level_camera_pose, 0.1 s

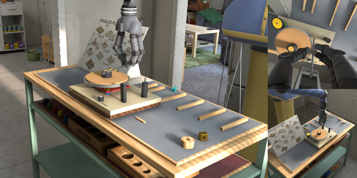R -16 318 1221, -1 100 1, 76 1 -65, 11, tips 0 -17 175, 15 16 177, -15 18 178. Base. Camera 500, 1 33 94, 100 -3 0
R496579555499600501576501435011t500500500i500500500m500500500 B500500500

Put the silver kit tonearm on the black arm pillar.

R505579547500600500567500426000t500516493i500488495m500485494
